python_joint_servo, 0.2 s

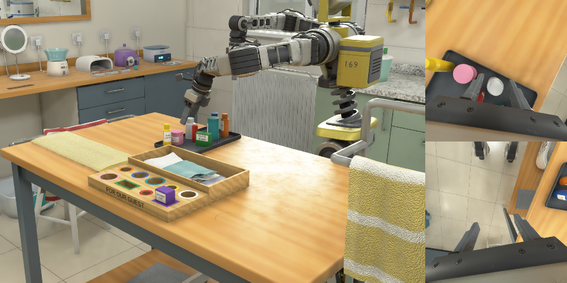R joints 100 10 -92 86 -80 90 -121, 429 25 183, 0 1 -100, -31 95 1, 75. L joints 88 84 -102 121 64 -63 -127, 415 375 76, 39 7 -92, 16 -99 -1, 52. Torso joints 434. Base. Camera -643 1752 553, 54 -78 -31, -82 -57 1
right.servo_j([1.742, 0.166, -1.610, 1.505, -1.400, 1.567, -2.118])
right.gripper.move(0.075)
left.servo_j([1.530, 1.469, -1.782, 2.105, 1.109, -1.097, -2.223])
left.gripper.move(0.052)
torso.move(0.434)
base.move(0.000, 0.000, 0.000)

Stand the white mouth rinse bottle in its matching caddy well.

right.servo_j([1.742, 0.167, -1.609, 1.506, -1.400, 1.566, -2.118])
left.servo_j([1.485, 1.450, -1.804, 2.086, 1.059, -1.044, -2.193])
